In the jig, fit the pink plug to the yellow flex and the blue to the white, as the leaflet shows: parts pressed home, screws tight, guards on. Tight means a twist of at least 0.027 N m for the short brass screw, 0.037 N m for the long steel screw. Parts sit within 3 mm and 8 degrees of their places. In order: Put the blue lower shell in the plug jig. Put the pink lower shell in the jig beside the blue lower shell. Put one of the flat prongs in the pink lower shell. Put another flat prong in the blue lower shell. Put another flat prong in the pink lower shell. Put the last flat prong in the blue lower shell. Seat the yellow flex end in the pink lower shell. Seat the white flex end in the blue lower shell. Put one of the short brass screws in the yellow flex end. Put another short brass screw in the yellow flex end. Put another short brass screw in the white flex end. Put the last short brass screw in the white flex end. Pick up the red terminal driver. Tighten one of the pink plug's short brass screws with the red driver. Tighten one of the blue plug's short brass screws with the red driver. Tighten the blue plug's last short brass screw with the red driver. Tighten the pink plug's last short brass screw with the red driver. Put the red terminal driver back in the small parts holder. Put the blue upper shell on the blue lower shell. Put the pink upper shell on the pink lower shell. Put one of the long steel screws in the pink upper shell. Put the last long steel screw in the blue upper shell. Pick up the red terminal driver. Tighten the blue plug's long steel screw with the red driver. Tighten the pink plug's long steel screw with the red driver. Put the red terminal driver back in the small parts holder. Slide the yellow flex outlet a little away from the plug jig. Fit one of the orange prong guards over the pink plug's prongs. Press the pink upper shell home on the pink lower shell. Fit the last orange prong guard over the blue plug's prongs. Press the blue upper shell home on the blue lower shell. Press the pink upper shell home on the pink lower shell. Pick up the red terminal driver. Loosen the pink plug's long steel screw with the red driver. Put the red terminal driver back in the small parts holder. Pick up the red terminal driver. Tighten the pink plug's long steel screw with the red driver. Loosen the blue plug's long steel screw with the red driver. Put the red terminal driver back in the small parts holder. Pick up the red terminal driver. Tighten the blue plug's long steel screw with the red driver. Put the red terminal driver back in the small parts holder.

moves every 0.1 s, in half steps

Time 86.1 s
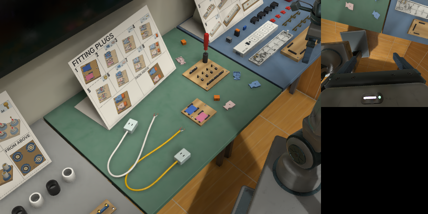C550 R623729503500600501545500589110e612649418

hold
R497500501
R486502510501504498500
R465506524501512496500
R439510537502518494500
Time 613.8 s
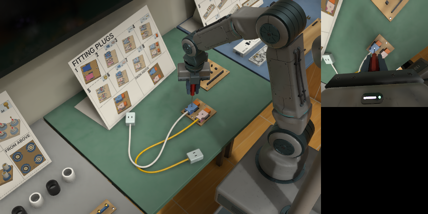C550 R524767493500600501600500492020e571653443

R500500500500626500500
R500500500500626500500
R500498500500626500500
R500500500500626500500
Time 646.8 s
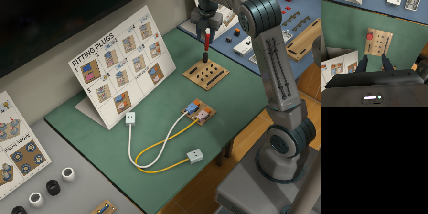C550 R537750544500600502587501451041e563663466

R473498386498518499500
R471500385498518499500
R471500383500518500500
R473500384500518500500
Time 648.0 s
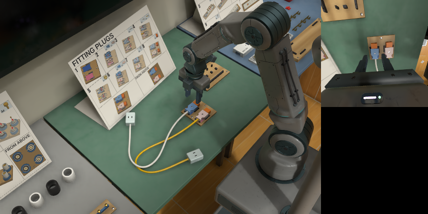C550 R524780494500600501571501430041e563656446

R501556498500500500500
R502528501
hold
hold
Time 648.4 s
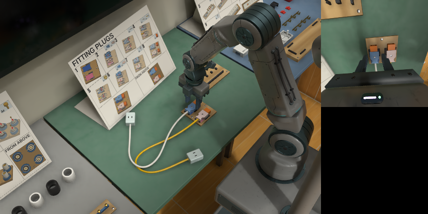C550 R525785495500600501571501430041e558659449

hold
hold
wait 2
R499508497
R497516497
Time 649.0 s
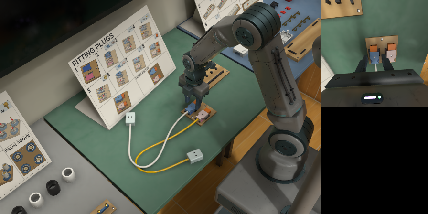C550 R524786494500600501571501430041e558659449

R497520497
R498516499
hold
R500502500
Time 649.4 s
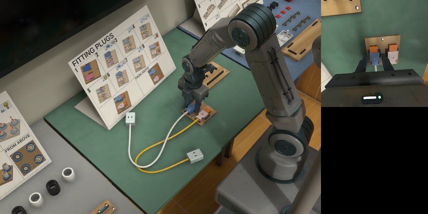C550 R524789494500600501571501430041e555660451

R500500500
R500500500500500500497
R500500500500500500496
hold
R500500500500500500497
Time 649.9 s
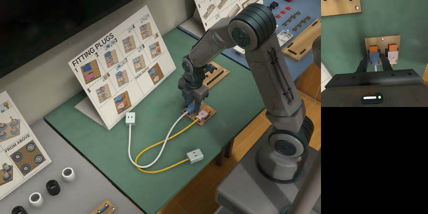C550 R524789494500600501571501430037e556660451

hold
R500500500500500500497
hold
R500500500500500500497
hold
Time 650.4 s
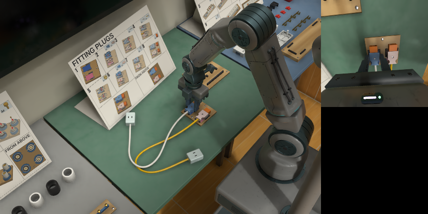C550 R524789494500600501571501430030e555660451

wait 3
R500498500
R500496500
R500494500
R500494500
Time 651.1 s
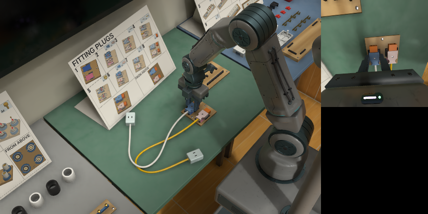C550 R524788494500600501571501430030e556660450

hold
R500498500
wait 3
R500500500500500500495
hold
R500502500
hold
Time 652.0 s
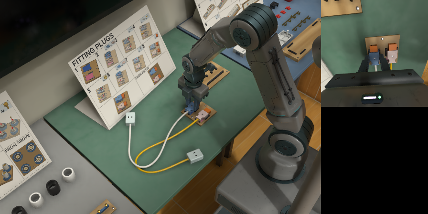C550 R524788494500600501571501430030e556660450

R502504501
R502504501
R500506500
hold
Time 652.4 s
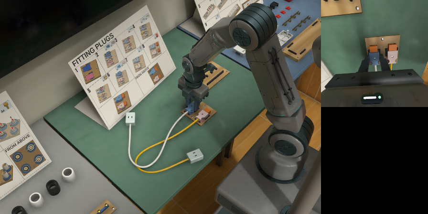C550 R524788494500600501571501430030e556660450

R500508500
R500506500
R500506500
R500508500
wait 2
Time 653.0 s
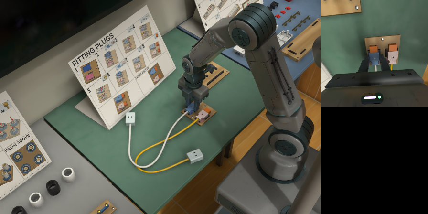C550 R524789494500600501571501430030e555660451

hold
R500504500
R500502500
R500500500
R500498500
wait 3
R500500500
hold
hold
R500500500500502500514
R500500500500502500508
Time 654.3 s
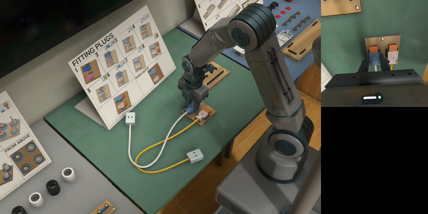C550 R524789494500600501571500430030e555660451

hold
hold
hold
R500492500
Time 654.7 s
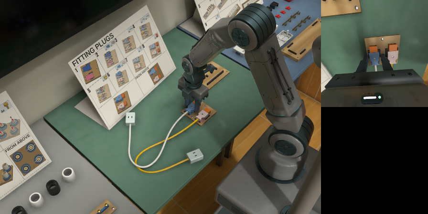C550 R524789494500600501571500429038e555660451

R499482502
R494464511
R488452523500500500506
R477448551500504500500
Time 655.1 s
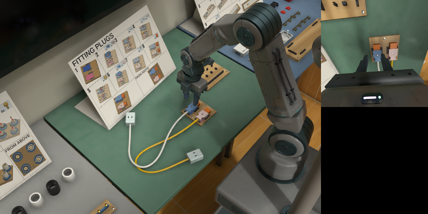C550 R522781497500600501571501429044e558659449

R464452577500506500500
R458458594500508500500
R463460599500508500500
R474460603500508500500
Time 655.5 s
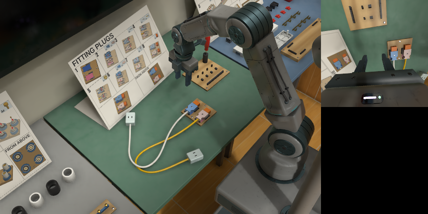C550 R515772516500600501567500425044e554662454

R486460605500508500500
R504458602500508500500
R519456601502510501500
R538456597502510501500
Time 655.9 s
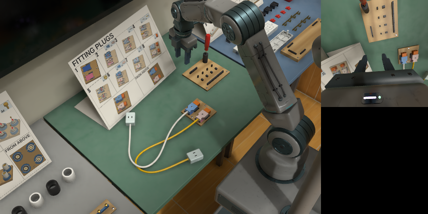C550 R516764535500600501562500422044e552667464

R553458589500508500500
R568460581500508500500
R577462574500508500500
R577466566502508501500
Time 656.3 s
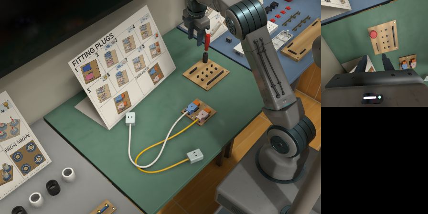C550 R531755554500600500557500418044e556670472

R574472556502506501500
R558482540500504500500
R540494526
R518500514500502500500
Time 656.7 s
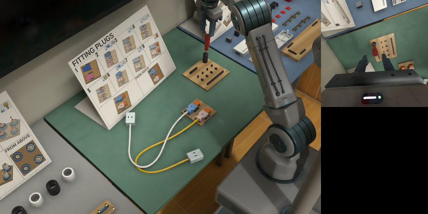C550 R542752561500600500555500417044e560671477

hold
R500500500
hold
hold
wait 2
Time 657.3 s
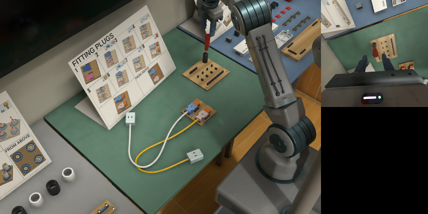C550 R542752561500600501554501416044e560671478

R503518497503500503500
R506542496504500506500
R506568496
R500580500
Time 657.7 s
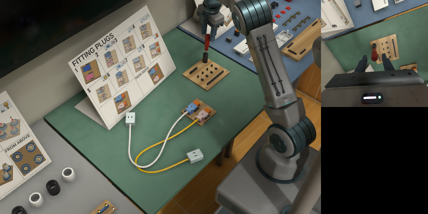C550 R543757561498600503554504416044e561671478

R497574501
R498552499
R500528500
hold
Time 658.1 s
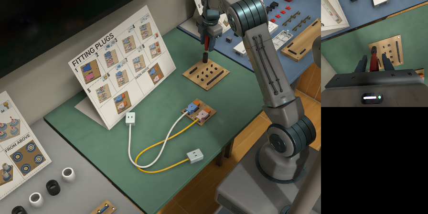C550 R543771561498600503554503416044e559675481

R500502500
R500500500500500500494
hold
R500500500500500500494
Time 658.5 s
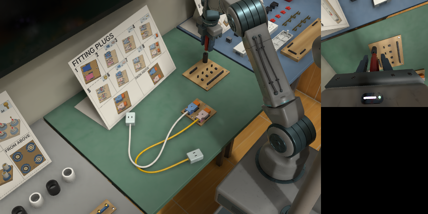C550 R543771561498600503554504416038e559675481

hold
R500500500500500500494
hold
R500500500500500500494
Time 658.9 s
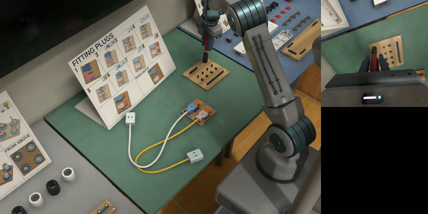C550 R543771561498600503554504416028e559675481

hold
R501500498500500500494
hold
hold
hold
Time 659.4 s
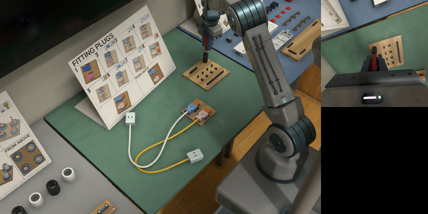C550 R543771561498600503554504416021e559675481

R500494500500500500494
R500484500
R500468500
R500454500
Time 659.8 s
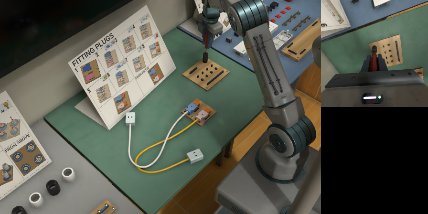C550 R543767561498600503554504416020e559674480

R500440500
R501438498500496500500
R498456487500480500500
R492482472498462499500
